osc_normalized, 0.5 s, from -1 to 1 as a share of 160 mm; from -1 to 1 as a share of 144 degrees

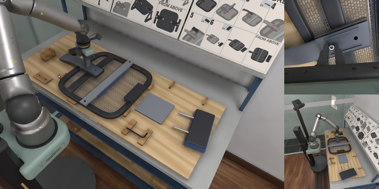R 479 131 824, -1 0 -100, -27 -96 0, 13. Base. Camera -154 -607 1628, 58 34 -74, 55 -83 5

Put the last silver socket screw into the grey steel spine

[0.001, 0.001, 0.003, 0.000, -0.001, 0.000, 0.67, 0.000, 0.000, 0.000]
